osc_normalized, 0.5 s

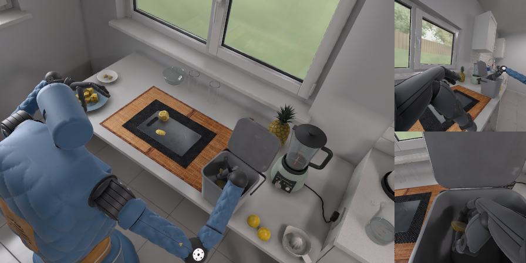R 543 -421 142, 0 64 -77, 90 -33 -28, 12, tips 17 26 107, 26 65 109, 6 44 67, -13 41 60. L 422 227 266, -10 -81 -57, -81 40 -43, 96, tips 17 13 122, 29 -106 123, 6 -107 125, -18 -107 121. Camera -219 -683 1241, 60 33 -73, 57 -81 10

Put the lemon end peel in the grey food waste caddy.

[-0.006, -0.005, -0.127, 0.003, -0.004, 0.002, 0.82, 0.000, 0.000, 0.000, 0.003, -0.011, 0.000, 0.000, -0.002, -0.010, 0.000, 0.006, -0.006, 0.000, 0.000, 0.000, 0.000, 0.000, 0.000, -1.00, 0.000, 0.000, 0.000, 0.000, 0.000, 0.000, 0.000, 0.000, 0.000, 0.000, 0.000, 0.000]
